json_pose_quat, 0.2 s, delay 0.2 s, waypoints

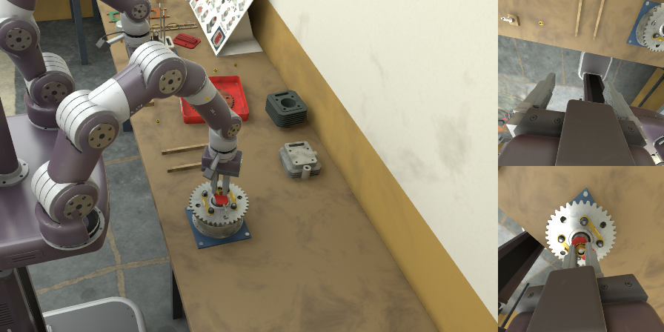R 432 -53 142, 0 0 -100, 89 -45 0, 18. L 285 221 311, 1 1 -100, -1 -100 -1, 94. Base. Camera 88 -1007 1199, 29 66 -69, 94 -32 9
{"right": {"position": [0.432, -0.053, 0.142], "rotation": [0.001, -0.853, -0.522, -0.002], "gripper": 0.018}, "left": {"position": [0.285, 0.221, 0.311], "rotation": [0.003, -1.000, 0.004, -0.004], "gripper": 0.094}, "base": [0.000, 0.000, 0.000]}

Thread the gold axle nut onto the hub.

{"right": {"position": [0.431, -0.052, 0.141], "rotation": [0.005, -0.956, -0.292, -0.001], "gripper": 0.000}, "left": {"rotation": [0.000, -1.000, 0.000, 0.000]}, "base": [0.000, 0.001, 0.000]}
